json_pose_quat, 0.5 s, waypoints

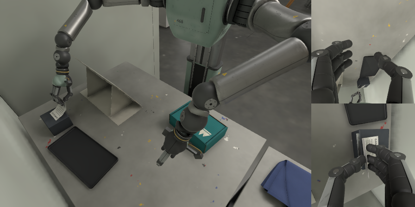R 697 -400 929, 47 20 -86, 88 -8 46, 0, tips 0 -2 142, 23 15 147, 0 11 145, -23 16 147. L 631 233 972, 22 -27 -94, 97 10 20, 45, tips 0 32 145, 23 -30 147, 0 -30 146, -23 -31 147. Base. Camera 894 427 1583, -53 -46 -71, -64 77 -3
{"right": {"position": [0.697, -0.400, 0.929], "rotation": [0.094, 0.694, 0.671, 0.245], "gripper": 0.000, "thumb": [0.000, -0.002, 0.142], "index": [0.023, 0.015, 0.147], "middle": [0.000, 0.011, 0.145], "ring": [-0.023, 0.016, 0.147]}, "left": {"position": [0.631, 0.233, 0.972], "rotation": [0.174, 0.669, 0.722, -0.024], "gripper": 0.045, "thumb": [0.000, 0.032, 0.145], "index": [0.023, -0.030, 0.147], "middle": [0.000, -0.030, 0.146], "ring": [-0.023, -0.031, 0.147]}, "base": [0.000, 0.000, 0.000]}

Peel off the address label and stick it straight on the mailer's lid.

{"right": {"position": [0.686, -0.399, 0.986], "rotation": [0.103, 0.691, 0.669, 0.253], "thumb": [0.000, 0.005, 0.138], "index": [0.023, 0.015, 0.146], "middle": [0.000, 0.002, 0.141]}}
